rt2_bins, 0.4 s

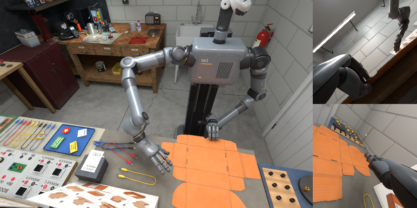R 577 -282 87, 15 21 -97, 58 77 26, 28, tips 58 103 74, 33 142 97, 6 153 101, -22 144 97. L 363 28 6, 97 -4 -25, -24 11 -96, 9, tips 17 -32 123, 24 -57 125, 6 -59 124, -13 -57 121. Base. Camera 920 -190 831, -70 -15 -70, -16 99 -4

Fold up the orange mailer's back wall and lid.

0 128 128 128 128 128 128 182 128 128 129 128 128 128 128 128 128 128 128 128 128 128 128 128 128 128 255 127 126 128 128 132 128 128 133 128 128 130 128 128 128 128
